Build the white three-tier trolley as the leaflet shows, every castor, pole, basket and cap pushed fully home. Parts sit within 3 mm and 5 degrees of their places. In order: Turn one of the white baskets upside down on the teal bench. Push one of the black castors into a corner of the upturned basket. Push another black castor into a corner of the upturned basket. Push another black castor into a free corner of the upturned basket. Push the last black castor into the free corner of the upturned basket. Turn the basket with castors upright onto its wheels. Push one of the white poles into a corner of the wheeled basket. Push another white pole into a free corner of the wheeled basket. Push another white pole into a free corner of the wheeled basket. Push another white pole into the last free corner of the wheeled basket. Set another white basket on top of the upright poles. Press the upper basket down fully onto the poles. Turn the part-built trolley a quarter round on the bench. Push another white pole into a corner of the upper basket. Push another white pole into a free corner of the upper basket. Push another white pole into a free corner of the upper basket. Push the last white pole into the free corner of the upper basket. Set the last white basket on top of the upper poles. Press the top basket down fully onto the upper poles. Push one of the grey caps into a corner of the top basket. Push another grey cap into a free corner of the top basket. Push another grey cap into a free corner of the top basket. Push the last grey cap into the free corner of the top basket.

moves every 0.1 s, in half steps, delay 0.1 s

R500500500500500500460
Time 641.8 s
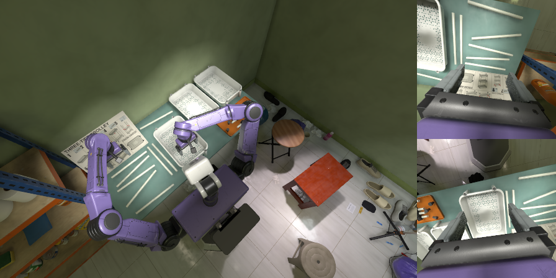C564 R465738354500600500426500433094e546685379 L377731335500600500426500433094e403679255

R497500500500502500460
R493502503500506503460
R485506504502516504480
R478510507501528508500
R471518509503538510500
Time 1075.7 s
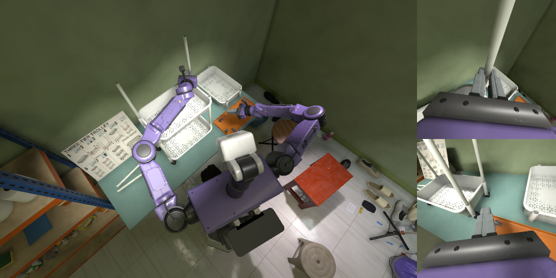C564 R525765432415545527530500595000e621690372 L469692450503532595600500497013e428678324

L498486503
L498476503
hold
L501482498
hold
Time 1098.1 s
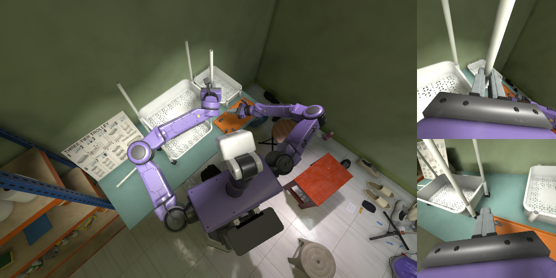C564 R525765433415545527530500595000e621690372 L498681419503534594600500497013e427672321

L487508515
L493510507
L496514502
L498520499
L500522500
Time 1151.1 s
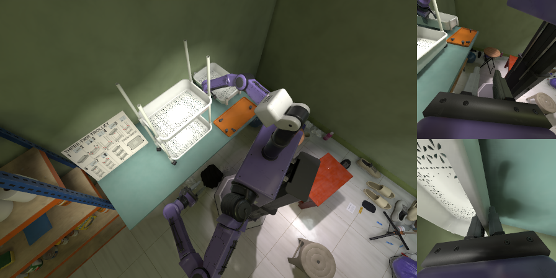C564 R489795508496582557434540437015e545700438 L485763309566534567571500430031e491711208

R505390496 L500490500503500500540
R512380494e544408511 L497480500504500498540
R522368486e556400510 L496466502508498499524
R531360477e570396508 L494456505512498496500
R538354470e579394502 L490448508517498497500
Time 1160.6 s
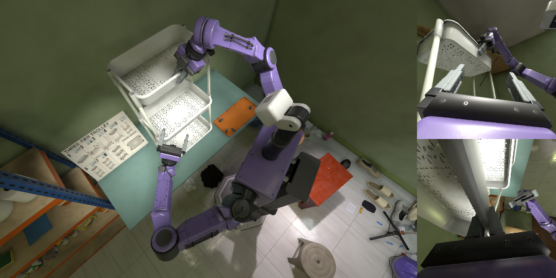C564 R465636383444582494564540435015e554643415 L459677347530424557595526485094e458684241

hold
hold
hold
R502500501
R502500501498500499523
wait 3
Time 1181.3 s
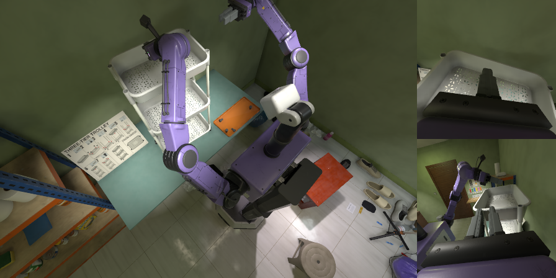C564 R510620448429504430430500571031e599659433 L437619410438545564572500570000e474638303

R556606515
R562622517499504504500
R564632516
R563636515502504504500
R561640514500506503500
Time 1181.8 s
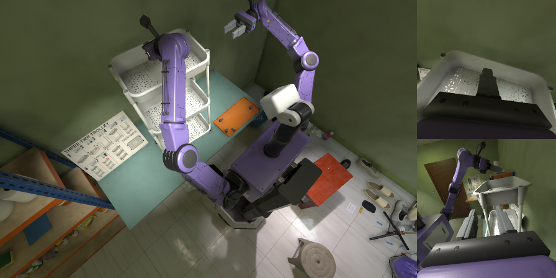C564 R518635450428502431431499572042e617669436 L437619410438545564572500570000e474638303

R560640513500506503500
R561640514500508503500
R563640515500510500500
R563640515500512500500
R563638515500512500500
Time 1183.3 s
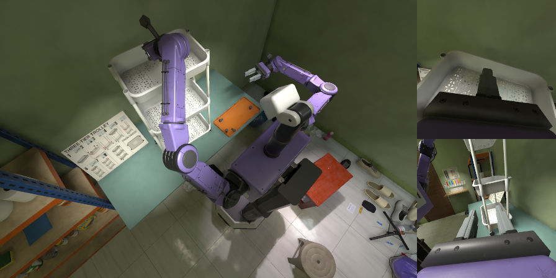C564 R554716460410503456456500590042e655705419 L437619410438545564572500570000e474638303

R564640521503530485500
R564642521502532484500
R565642519503532482500
R567642520501532481500
R568642518502532480500
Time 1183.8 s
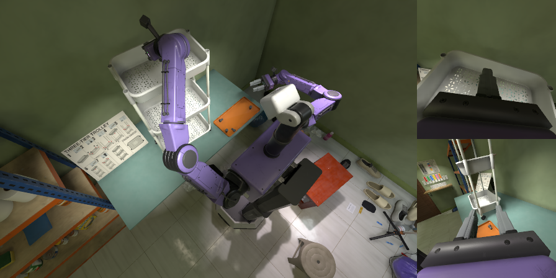C564 R565742463404512475475502597042e661709410 L437619410438545564572500570000e474638303

R569642520503532478500
R569644520503532475500
R571642521504532473500e508518479
R569642520504532471500e504520483
R571638518502530472500e501522488
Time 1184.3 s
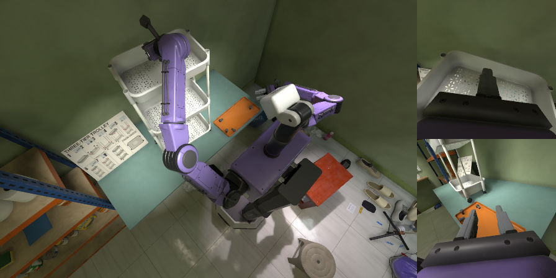C564 R577766467403524493493502600042e663712406 L437619410438545564572500570000e474638303

R566626514503524475500e496524495
R557612513501518481500
R544584511502512487500
R530560506
R517534504
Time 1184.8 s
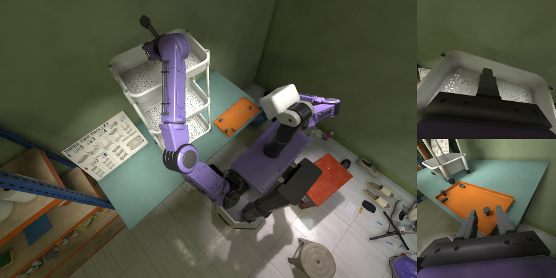C564 R589790470408538509510501600042e662717405 L437619410438545564572500570000e474638303

hold
hold
hold
hold
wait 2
R491500496
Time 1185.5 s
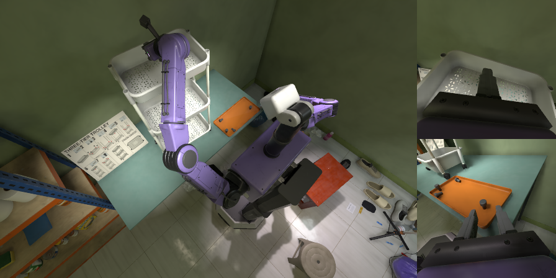C564 R592796471409540511512500599042e662718405 L437619410438545564572500570000e474638303

R477502491
R455508491
R436514489
R426520494
R427524500
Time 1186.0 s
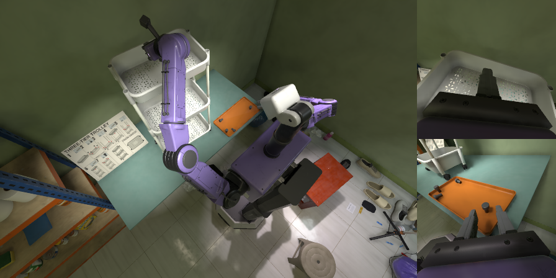C564 R587797470409540511512500599042e661719406 L437619410438545564572500570000e474638303

R436524504
R448522505
R460518504
R472514502
R482508502
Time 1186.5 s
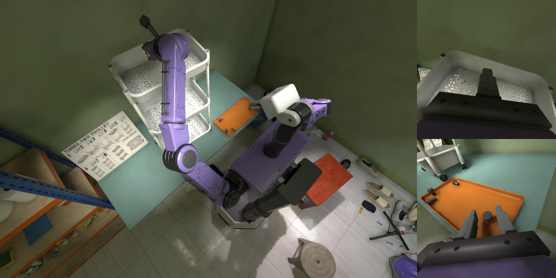C564 R575802470409540511512500599042e657724410 L437619410438545564572500570000e474638303

hold
hold
hold
hold
R500500500500500500460
R500500500500500500460
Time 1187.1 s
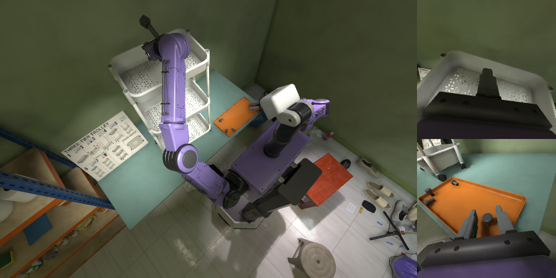C564 R573803470409540511512500599042e656725410 L437619410438545564572500570000e474638303

R500500500500500500476
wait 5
R500492500
R500482500
R500458500e516468499
R501434498e523450499
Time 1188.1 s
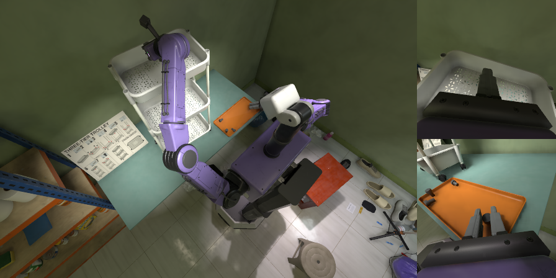C564 R573802470409540511512500599021e656724410 L437619410438545564572500570000e474638303

R494406498e529436494
R485386497e530432489
R468372497e528436485
R455364495e523446485
R442362496
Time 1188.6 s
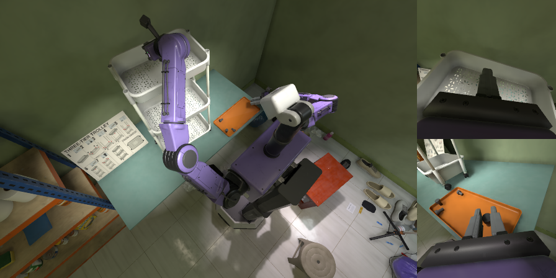C564 R572786470409541511512500599021e661714409 L437619410438545564572500570000e474638303

R433362494
R425362491499496502500
R421364491498494503500
R419364487498490503500
R419366487499486504500
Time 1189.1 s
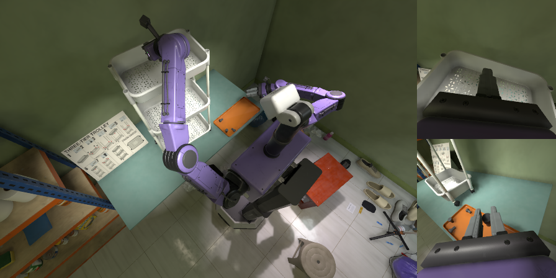C564 R560760469409541510511500599021e663705408 L437619410438545564572500570000e474638303

R419366482499484504500
R418366481498482506500
R419366480497484505500
R420366478497484505500
R421364476498484503500
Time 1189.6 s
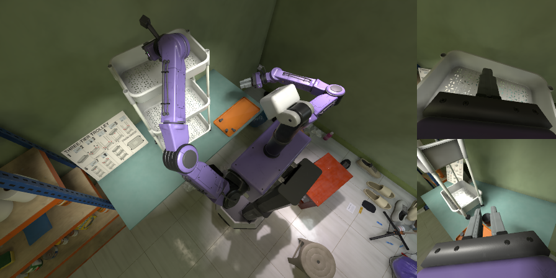C564 R546738467408539502503502600021e660700414 L437619410438545564572500570000e474638303

R421364476498484503500
R424364476498486503500
R424364476498486503500
R425364474499488502500
R425364471499488502500
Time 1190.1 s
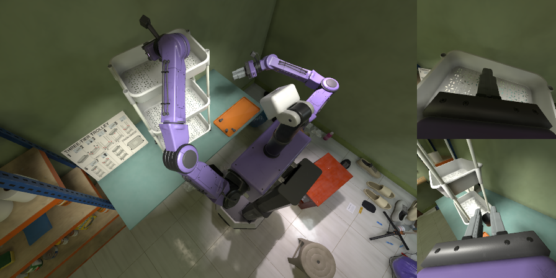C564 R530710462407537491492504600021e652697423 L437619410438545564572500570000e474638303

R426364473500490503500
R428364471500490503500
R429364469502490501500
R429362469500492500500
R430364468501494498500
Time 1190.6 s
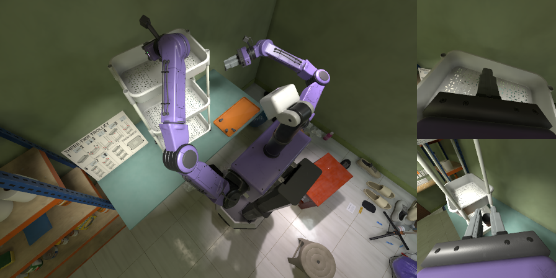C564 R516685457408536484484504599021e639691433 L437619410438545564572500570000e474638303

R431364466501494498500
R432364464503494500500
R433364463503496500500e415412506
R434364461503496500500e418396491
R434364461504498498500e421384476
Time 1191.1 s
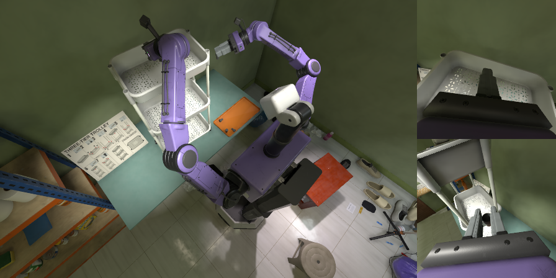C564 R503660451409537480479503598021e623679438 L437619410438545564572500570000e474638303

R436364459504498498500e421382464
R436366459504498498500e416386453
R438374459504500498500e413396446
R440384460506500499500e414408442
R445402466e419426445
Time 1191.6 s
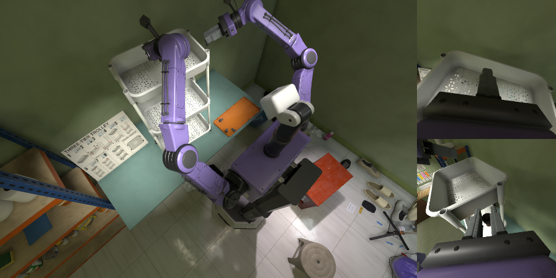C564 R492637444411539478477502597021e607658432 L437619410438545564572500570000e474638303

R449420471503500500500e424442449
R453446479e435458457
R456466486e445468464
R464484492e461480472
R471494496e472486480
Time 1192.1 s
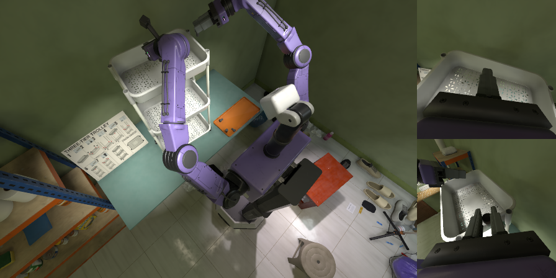C564 R481620438411541479477501597021e593646423 L437619410438545564572500570000e474638303

hold
hold
hold
hold
hold
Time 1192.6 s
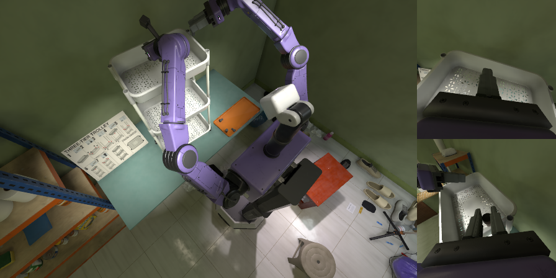C564 R477620438411540479477501597021e589645420 L437619410438545564572500570000e474638303

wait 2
R494500513
R485502528
R473504549
R463506562
R462508564
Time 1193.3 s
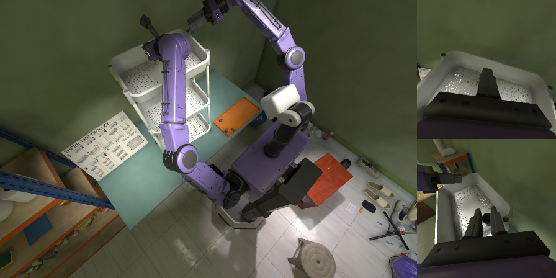C564 R475620442411540479477500597021e585645420 L437619410438545564572500570000e474638303

R468510553
R477510535
R488508521
R495510511
R499512504
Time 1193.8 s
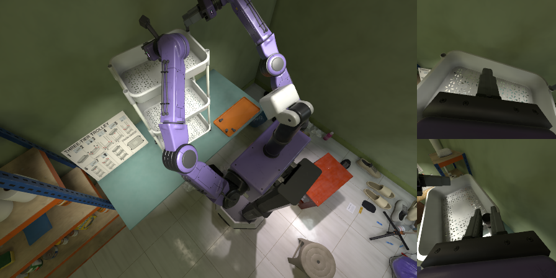C564 R470621451411540479477501597021e567650416 L437619410438545564572500570000e474638303

R500518503
R502516501
R502512501
R503506500
hold
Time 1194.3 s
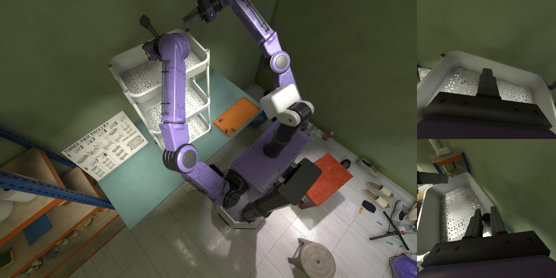C564 R470624451411540479477500597021e571650418 L437619410438545564572500570000e474638303

hold
hold
hold
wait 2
R500504500
R500508500
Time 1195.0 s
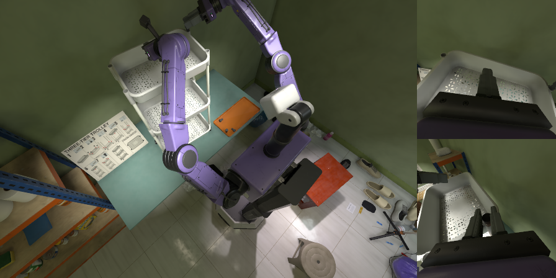C564 R470624451411540479477501597021e573650419 L437619410438545564572500570000e474638303

R500516500
R500522500
R500530500
R499534502
R499534502
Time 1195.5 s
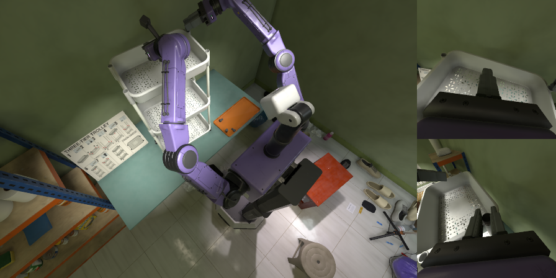C564 R471626451410539479477500597021e576650421 L437619409438545564572500570000e474638303

R496532502
R495526504
hold
hold
hold
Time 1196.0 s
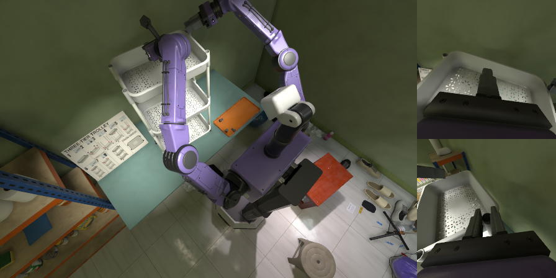C564 R471629450410539479477500597021e581650423 L437619409438545564572500570000e474638303

hold
hold
hold
hold
R499508502501500496517
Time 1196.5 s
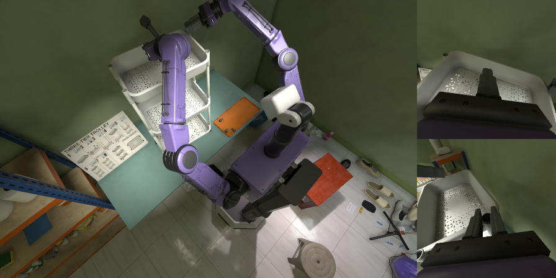C564 R471629451410539479477500597021e581650423 L437619409438545564572500570000e474638303

R500502500
hold
R504492498500500500500
hold
R510492500
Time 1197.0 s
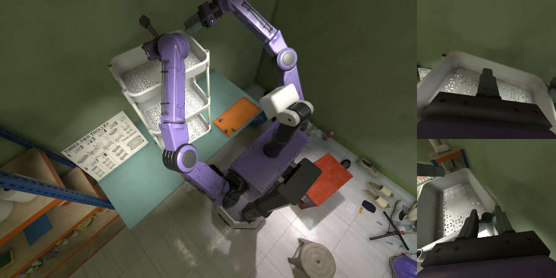C564 R471630451411541479477500597038e580650423 L437619410438545564572500570000e474638303

R528482505
R545468512
R560460515
R561458514
R547468509
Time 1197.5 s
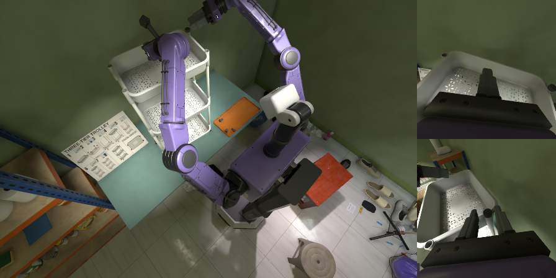C564 R477625452411540479477500597038e583649423 L437619410438545564572500570000e474638303

hold
hold
hold
hold
hold
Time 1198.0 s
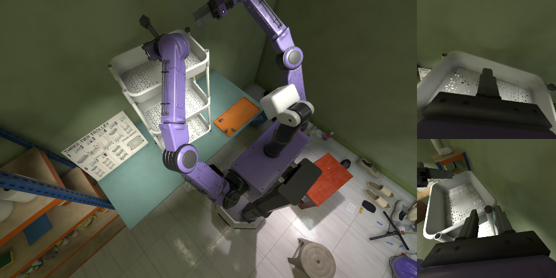C564 R482622453411540479477500597038e585648423 L437619410438545564572500570000e474638303

L504488498500500500540
L507472497500500500540
L515450493500500500526
L524434490
L542428486
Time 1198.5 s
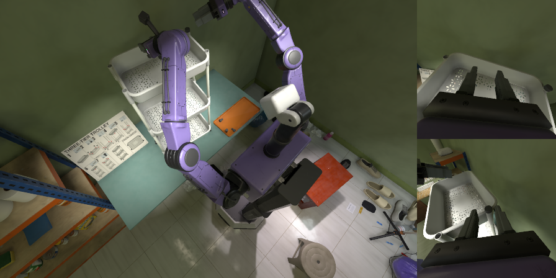C564 R482622453411540479477500597038e585648423 L438615409438545564572500570042e475638304

L558432480
L576448473
L589468467
L603492462
L611516461
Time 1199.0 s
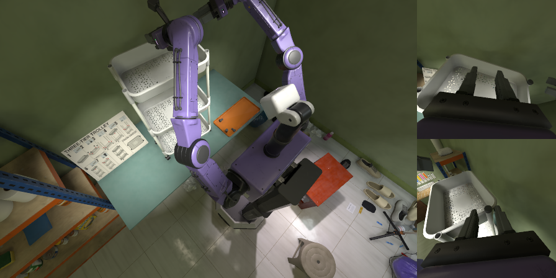C564 R482622453411540479477500597038e585648423 L450605405438545564572500570042e483634306

L616542460
L619562459e488494438
L616580464497506498500e466508451
L611590468496514495500e454516461
L599596474492526490500
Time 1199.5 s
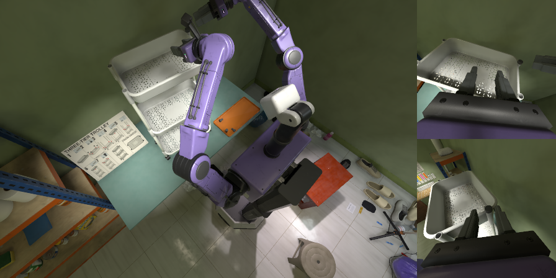C564 R482622453411540479477500597038e585648423 L472613398438545565573500569042e483631295

L591598479489536488500
L584602481486544485500
L580604483483548486500
L578610487483550486500
L574614489485550487500
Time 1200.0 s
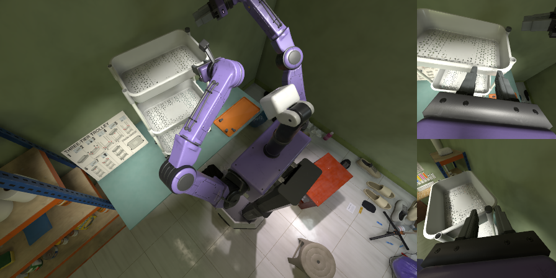C564 R482622453411540479477500597038e585648423 L488632394458553573587499550042e473636289

L572620492485552490500
L567622491487552491500
L565628492489554492500e440560495
L563632493490554493500
L561640494493554495500
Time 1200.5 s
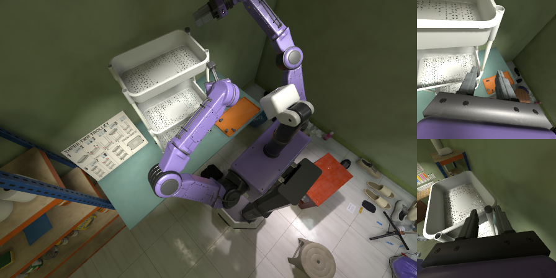C564 R482622453411540479477500597038e585648423 L501654392486562578598497520042e461646287

L559644495497554498500
L556646498501554498500
L552648500506554499500
L546648501510552500500
L542648503513550499500
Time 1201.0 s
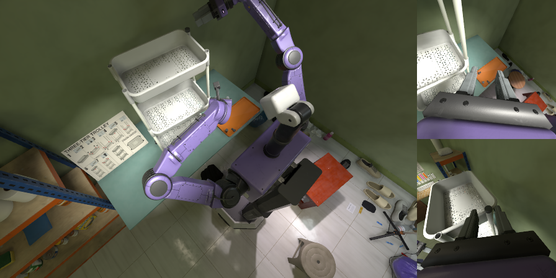C564 R482622453411540479477500597038e585648422 L512681392514562577599496486042e451659287

L538648505518548498500
L535648505521548495500
L533648506525548493500
L530648506526546491500
L526648508523540492500
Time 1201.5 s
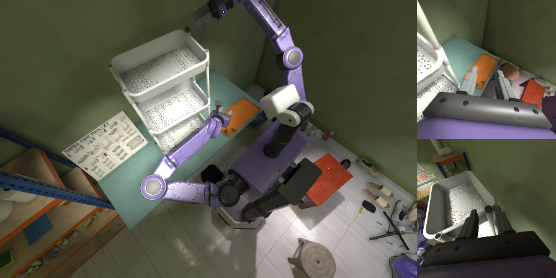C564 R482622453411540479477500597038e585648422 L519709393539552576590498456042e443677288

L520650509520532492500
L514652512515522493500
L510654514
L506654516
L503654517
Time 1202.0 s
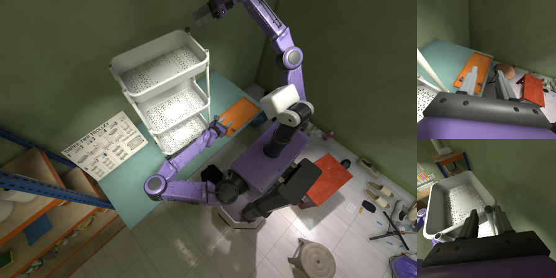C564 R482622453411540479477500597038e585648422 L522736396554542573580500440042e440697291

L499654519
L497654522
L494652525
L492652526
L489650529
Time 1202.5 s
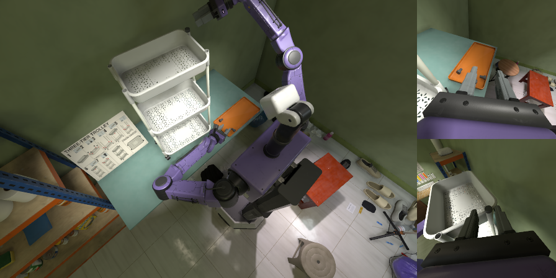C564 R482622453411540479477500597038e585648422 L522765400555541573580500440042e443716295

L488646531
L490632532
L493616531
L495586528
L497560522
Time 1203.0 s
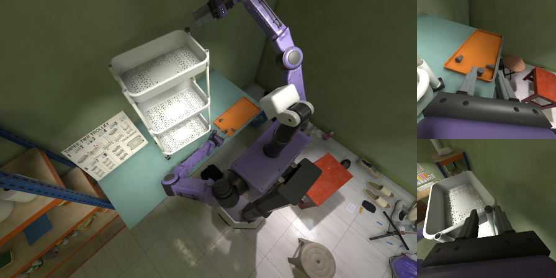C564 R482622453411540479477500597038e585648422 L520790406555541573580500440042e449729302

hold
L498516506
hold
hold
hold
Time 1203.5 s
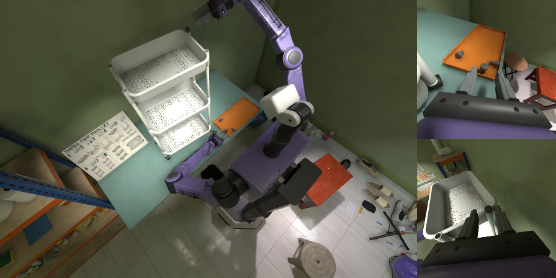C564 R482622453411540479477500597038e585648422 L520796408554541573580500440042e452733305

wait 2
L505504511
L510510524
L522520542
L531526554
L535528554
L533524547
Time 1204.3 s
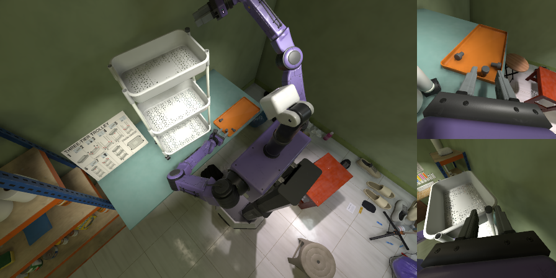C564 R482622453411540479477500597038e585648422 L521798412554541573580500440042e455734310

L526520536
L520514527
L513510516
L508506510
hold
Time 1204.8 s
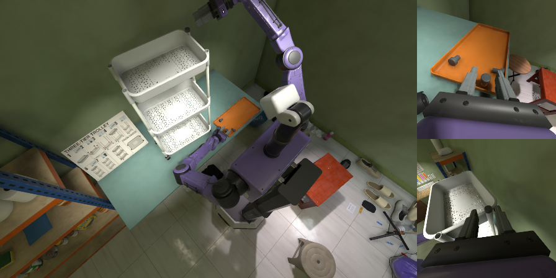C564 R482622453411540479477500597038e585648422 L527802420555541573580500440042e461737317

hold
hold
L500498500501500498460
L500498500501500498460
L500500500500500500478
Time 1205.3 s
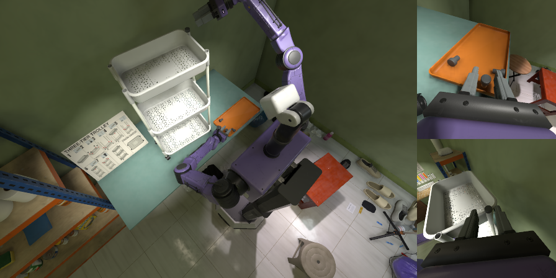C564 R482622453411540479477500597038e585648422 L528803420554541573580500440022e461738318

L500500500
hold
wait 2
L500492500
L500482500
L500458500
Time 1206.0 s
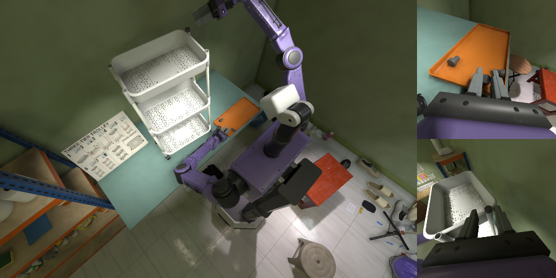C564 R482622453411540479477500597038e585648422 L528803420554541573580500440021e461738318

L498434499
L498406496
L497384490
L497368480
L494358471
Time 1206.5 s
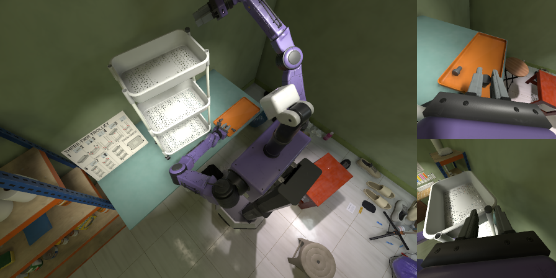C564 R482622453411540479477500597038e585648423 L527791420554541573580500440021e456732316

L491352464
L488350462500498500500e451422458
L484350460498496499500e457426453
L483352458500492497500e462430449
L480352459498490496500e467428450
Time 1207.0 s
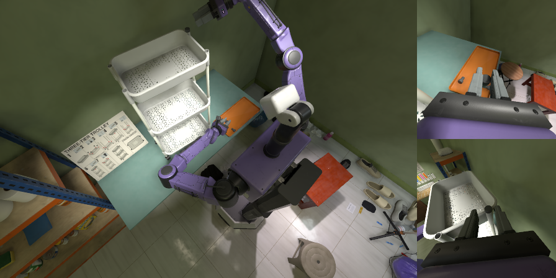C564 R482622453411540479477500597038e585648422 L525761413553542574581500442021e447719309

L477352459498488496500
L476352461498486496500
L474352460498486496500
L473352462498484496500
L470352462498484496500
